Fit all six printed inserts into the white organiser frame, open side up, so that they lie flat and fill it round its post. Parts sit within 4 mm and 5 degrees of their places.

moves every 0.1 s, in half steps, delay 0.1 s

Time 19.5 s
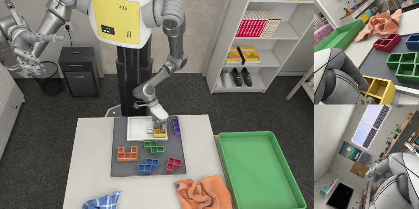C552 R431600379596486478478504403104t509490633i525612635m507613635r489613631e356680447 L521758412506598482423516561000t517461634i517439635m507451568r489453560e546715511

L502516498t500493498i501506498
L502508500t500500499i500501500
L500502502t500501500i500499500
hold
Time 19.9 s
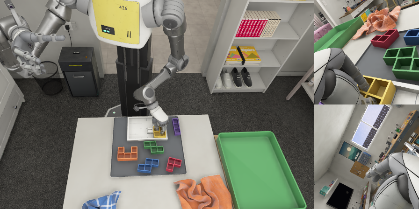C552 R431600379596486478478504403104t509490633i525612635m507613635r489613631e356680447 L521761411506598482423516561002t516463634i517439635m507451568r489453560e546715510

Li500499500
Lt500501500i500499500
Li500498500
L502494502t500502500
L502480502i499498500
L505462491500496500500m500500502r500501502
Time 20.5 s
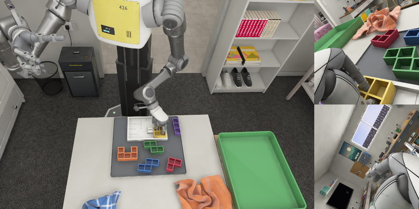C552 R431600379596485478478504402104t509490633i525612635m507613635r489613631e356680447 L521760411506598482423516562005t516464634i518436635m507451568r489453560e546715510

L510446475502492498500i500498500r500502505e498512458
L519450452504484498500i500499500m500502512r500503511e491520427
L533470426508476497500t500495499i500504499m500502510r500502508e475526404
L539488410510472497500t500500501i499499501m500500508r500501505e461524391
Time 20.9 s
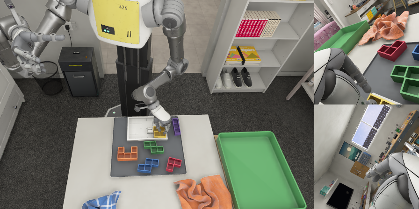C552 R431600379596485478478504403104t509490633i525612635m507613635r489613631e356680447 L525751402508599485417515553003t516464634i517435635m507454578r489457570e543719498

L539494406510470497500t500501500i500498500e461518385
L539496408508470497500t500495499i501504499m500500499r500500499e464510383
L541496408508470497500t500500501i500501500m499500500r500500501e470502382
L541500410508472499500t500497500i500502500r500499500
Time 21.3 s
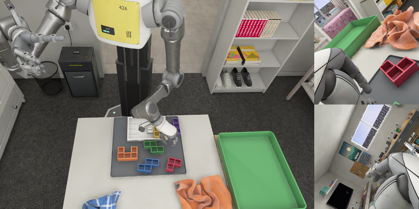C552 R431600379596486478478504403104t509490633i525612635m507613635r489613631e356680447 L534750382512599495407513535000t517461634i517437634m507453579r489457571e536721474

L538506416508474499500t501492498i501507498m500500497r500499497
L530512435506480499500t500502500i500499501m500500501r500501500
L518516462502488498500m500500501r500501501
L509516485500494498500m500500502
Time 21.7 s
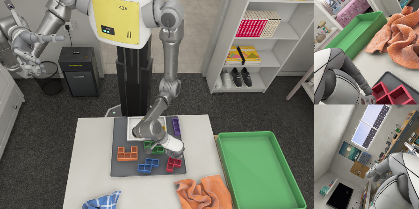C552 R431600378596486478478504403104t509490633i525612635m507613635r489613631e356680447 L540753368513599502403512521001t517462634i517437635m507453580r489457571e532719457

Li499498500
hold
hold
hold
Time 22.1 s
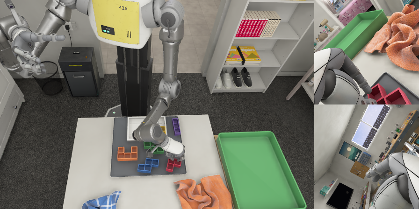C552 R431600379596486478478504403104t509490633i525612635m507613635r489613631e355680447 L540754368513599501403513520004t516464634i517435635m507453580r489457571e532719456

hold
L500518500
L502536502t500498500i500501500
L500536502502500502500
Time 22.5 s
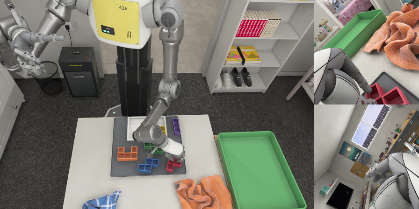C552 R431600379596486478478504402104t509490633i525612635m507613635r489613631e356680447 L540758367513599501403513520003t516464634i517435635m507453580r489457571e531719457

L500526502t501493498i501506498m500500499r500500499
L500512502t500498500i500502500m500501500r500500501
Lt500497499i500503499m500500499r500499500
Lt500493498i501507498m500500497r500499497
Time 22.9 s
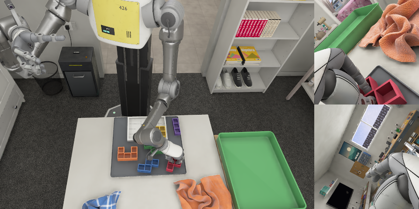C552 R431600379596486478478504403104t509490633i525612635m507613635r489613631e356680447 L540761367512599502403512521000t517459634i517439635m507453580r489457571e531719457

Lt500492497i501508497m500500496r500500497
Lt501489496i502510496m500500497r500500497
L500496502t501489496i502510496m500500497r500500497
L500484502t501489496m500500497r500500497
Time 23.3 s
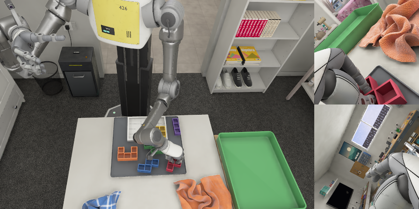C552 R431600379596486478478504402104t509490633i525612635m507613635r489613631e356680447 L540761367512599502403512521000t517457633i518442634m507453576r489456568e531719457

L500466502t500490496m500500497r500500497e509496493
L499446506498508500500t500490496m500500497r500499497
L497436512500518500500t500490496m500500497r500499497
L496450522500528500500t500490497m500500497r500499497
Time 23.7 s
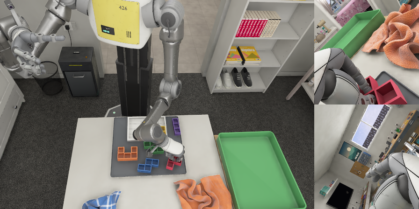C552 R431600379596485478478504402104t509490633i525612635m507613635r489613631e356680447 L540753368512599501404512524000t518456632i518442634m507453572r489455563e533719457

L493472527500534500500t500490497m500500497r500499498
L491490529500538500500t500490496m500499498
L491496529500538500500t500489496m500499498r500499499
L491498529500538500500t500489496e551496545
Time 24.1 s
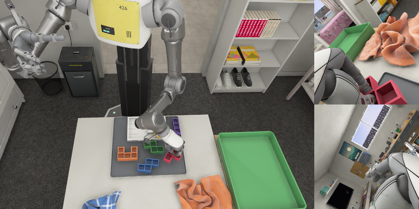C552 R431600379596485478478504402104t509490633i525612635m507613635r489613631e356680447 L538748373513599498413512548000t518456633i518442634m507452569r489454561e540720465

L491498529500540500500t500490496
L493498529500540500500t500490496
L493498529500538502500t500490496
L491498529500538502500t500490496
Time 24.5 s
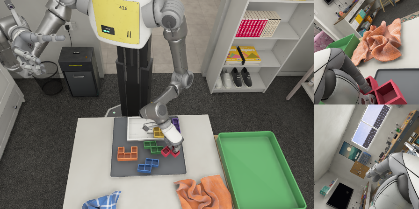C552 R431600379596486478478504402104t509490633i525612635m507613635r489613631e356680447 L536748379512599495433512573000t518456633i518442634m507452568r489454560e553718478

L491498529498540502500t500490496
L491500529498540502500t501490496e560476536
L493500529500538500500t501490496e561472532
L493498529500538500500t501490496e559470528
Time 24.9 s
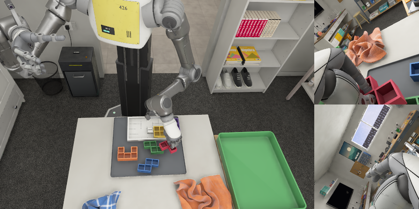C552 R431600379596485478478504402104t509490633i525612635m507613635r489613631e356680447 L534748385510599491456512589000t518456632i518442634m507452568r489454560e565713486

L491498529500538502500t501490496e559468528
L491498529500538502500t501490496
L493498529500540502500t501490497
L493498529500540502500
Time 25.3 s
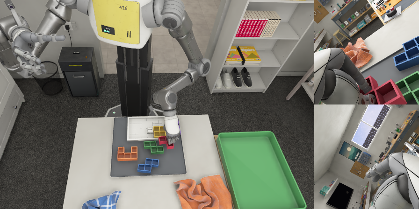C552 R431600379596486478478504402104t509490633i525612635m507613635r489613631e356680447 L532748390507599489479512597000t518456632i518442634m507452568r489454560e574708491

L493498529500538502500
L491498527500538500500
L491500529500540500500e560448498
L493498529500540502500e560444494
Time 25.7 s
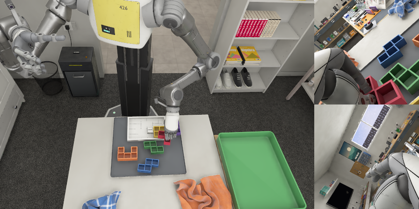C552 R431600379596486478478504402104t509490633i525612635m507613635r489613631e356680447 L530748396504599488508512599000t518456633i518442634m507452568r489454560e586699494

L493498527500538502500e555446491
L493498527500538502500e551446485
L493498529500540502500e548444481
L491498529500540502500e546442475
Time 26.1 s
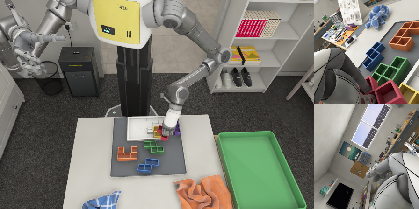C552 R431600379596486478478504402104t509490633i525612635m507613635r489613631e356680447 L528748402499599488539512591000t518456633i518442634m507452568r489454560e600684492

L491498527500538500500e543444468
L491498527500538500500
L491498527500540502500
L491498527500540502500
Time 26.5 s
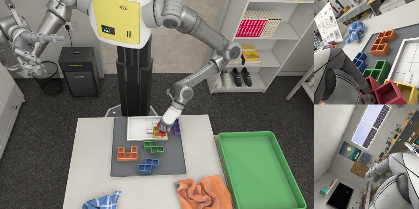C552 R431600379596486478478504403104t509490633i525612635m507613635r489613631e356680447 L526748407496599488560512579000t518456633i518442634m507452568r489454560e606676488

L492498525500538500500
L490498525500538500500
L491498527500540502500
L491498527500540502500
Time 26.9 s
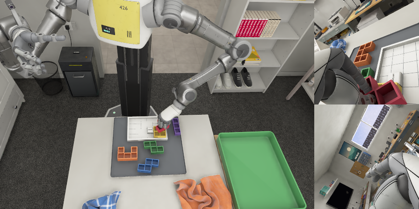C552 R431600379596486478478504403104t509490633i525612635m507613635r489613631e356680447 L524748413493599489580512558000t518456633i518442634m507452568r489454560e612665479

L490498525502540500500
L488498525502540500500
L488500525500538500500
L490502525500538500500
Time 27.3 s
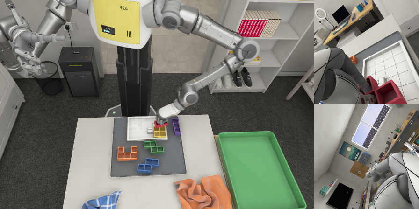C552 R431600379596486478478504403104t509490633i525612635m507613635r489613631e356680447 L522748418490599492594512533000t518456633i518442634m507452568r489454560e614654465

L492506525502536500500
L496508518502526500500
L497510510500516500500
L497508506500508500500
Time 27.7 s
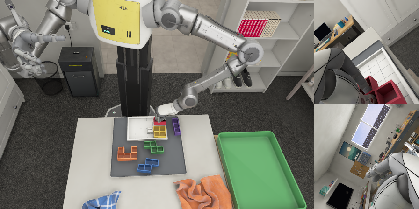C552 R431600379596486478478504403104t509490633i525612635m507613635r489613631e356680447 L521750423488599494599512511000t518456633i518442634m507452568r489454560e613647451

hold
R498498504 L498498502
hold
hold
hold
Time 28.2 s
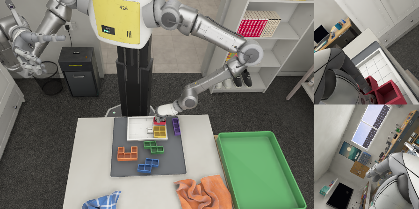C552 R431600379596486478478504403104t509490633i525612635m507613635r489613631e356680447 L520751423488599495599512510000t518456633i518442634m507452568r489454560e612647450

L496498502
hold
hold
hold
L494506505502496496500
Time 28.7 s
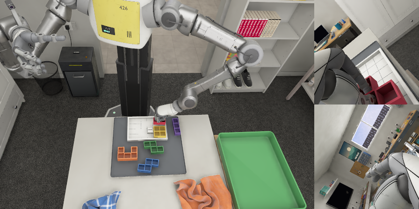C552 R431600379596486478478504402104t509490633i525612635m507613635r489613631e356680447 L520751423488599495599512510000t518456633i518442634m507452568r489454560e612648450

L493514507503494492500
L495518507503494494500
L498518504
L498522502
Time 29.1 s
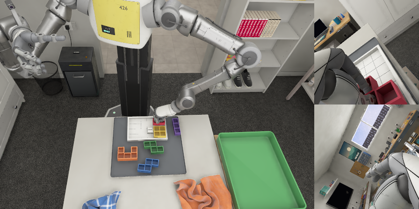C552 R431600379596486478478504402104t509490633i525612635m507613635r489613631e356680447 L519754424492600497599508513000t518456633i518442634m507452568r489454560e611652450

L498524502
L500524502
L502520502t502492497i501507497
L502512502t500497499i500503499
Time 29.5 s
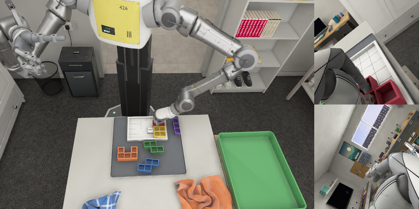C552 R431600379596486478478504402104t509490633i525612635m507613635r489613631e356680447 L519759423492600497599508513000t518456633i518442634m507452568r489454560e610655451

Lt500501500i500499500
L498502504
Lt500501500
hold
